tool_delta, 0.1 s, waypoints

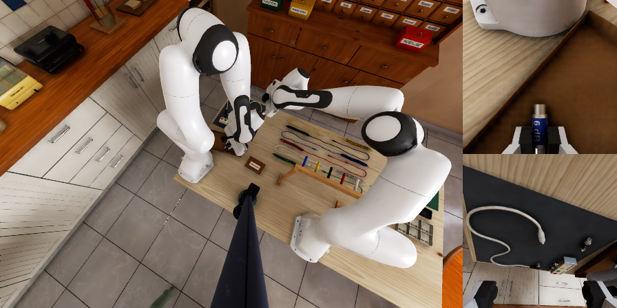R 201 766 616, -45 89 5, -11 0 -99, 80. L -16 867 400, -58 77 -25, -40 0 92, 13. Camera 886, 0 93 37, 100 0 0

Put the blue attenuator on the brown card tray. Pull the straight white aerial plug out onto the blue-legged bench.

R500500500500500500500 L498500500500499500487
